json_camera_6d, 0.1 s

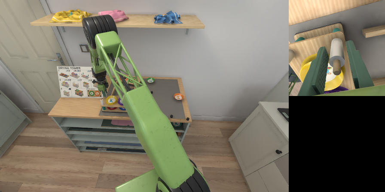R -346 -12 1171, 0 72 70, 5 -69 72, 32. Base. Camera 920, 0 -72 -69
{"arm": {"position": [-0.346, -0.012, 1.171], "rotation": [-0.999, -0.037, 0.034, 0.050, -0.694, 0.718], "gripper": 0.032}, "base": [0.000, 0.000, 0.000]}

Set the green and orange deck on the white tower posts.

{"arm": {"position": [-0.346, -0.015, 1.168], "rotation": [-0.999, -0.036, 0.035, 0.050, -0.695, 0.718], "gripper": 0.032}, "base": [0.000, 0.000, 0.000]}
